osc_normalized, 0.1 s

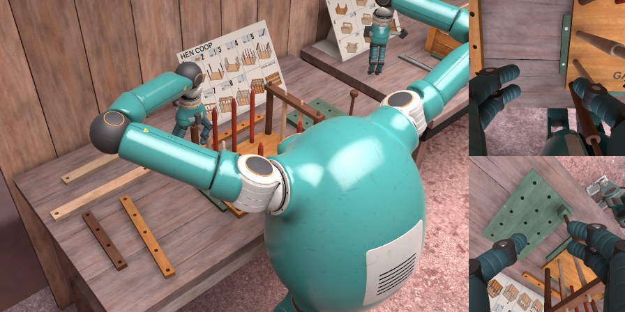R 327 -435 325, 0 1 -100, -79 62 0, 41, tips 0 -30 145, 12 28 147, -12 29 146. L 387 196 242, 2 1 -100, 8 -100 -1, 55, tips 0 36 145, 12 -36 147, -12 -36 147. Base. Camera -633 702 1179, 64 -41 -65, -54 -84 -1

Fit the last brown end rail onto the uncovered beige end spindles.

[0.000, 0.000, 0.000, 0.000, 0.000, 0.000, 0.34, 0.000, 0.000, 0.000, 0.000, 0.000, 0.000, 0.000, 0.000, 0.000, -0.002, 0.139, -0.056, 0.000, 0.000, 0.000, 0.12, 0.000, 0.000, 0.000, 0.000, 0.000, 0.000, 0.000, 0.000, 0.000, 0.000, 0.000, 0.000]
